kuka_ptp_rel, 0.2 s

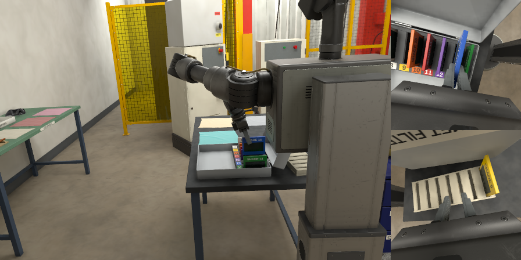R joints 89 28 -113 84 -38 24 55, 570 -108 129, -8 57 -82, 99 12 -1, 28. L joints 103 40 -124 118 -44 3 75, 456 196 156, -1 -34 -94, -100 0 1, 9. Torso joints 793. Base. Camera -895 367 662, 95 6 -31, 4 -100 -6

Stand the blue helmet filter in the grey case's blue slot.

R: PTP_REL {A1 -0.44, A2 -5.71, A3 -1.13, A4 -13.46, A5 -1.07, A6 7.68, A7 -3.81}
L: PTP_REL {A1 -2.97, A2 -0.51, A3 -0.26, A4 -1.71, A5 1.12, A6 -1.62, A7 -1.76}
L: GRIP(5.8)
